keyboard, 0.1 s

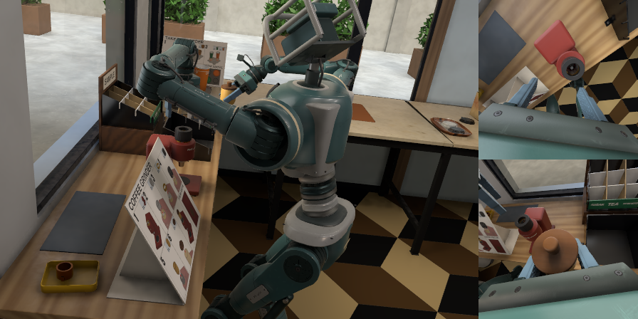R 2 488 1657, -74 64 -20, -27 0 96, 57. L -141 493 1447, 0 100 1, 79 0 61, 78. Base. Camera 794, 5 41 91, 99 -11 0

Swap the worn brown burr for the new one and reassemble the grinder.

R> a12 s14 x15 L> a7 r7 s20
